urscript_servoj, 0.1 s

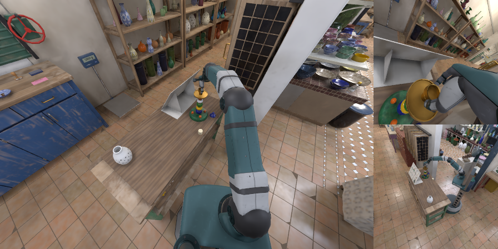R joints -12 50 58 35 0, 789 168 290, 0 0 -100, 98 20 0, 25, tips 15 19 124, 15 74 125, 6 44 63. Torso joints 681. Base. Head 7 52. Camera 15 182 847, 61 7 -79, 12 -99 0
servoj([-0.2067, 0.8796, 1.0062, 0.6090, 0.0024])
rq_move(190)
set_thumb([0.015, 0.019, 0.124])
set_index([0.015, 0.074, 0.125])
set_middle([0.006, 0.044, 0.063])
set_torso([0.681])
set_base([0.000, 0.000, 0.0000])
set_head([0.1186, 0.9030])

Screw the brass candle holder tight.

servoj([-0.2069, 0.8785, 1.0084, 0.6069, 0.0033])
rq_move(172)
set_thumb([0.010, 0.015, 0.124])
set_index([0.019, 0.078, 0.125])
set_middle([0.006, 0.045, 0.066])
set_base([0.000, 0.000, 0.0001])
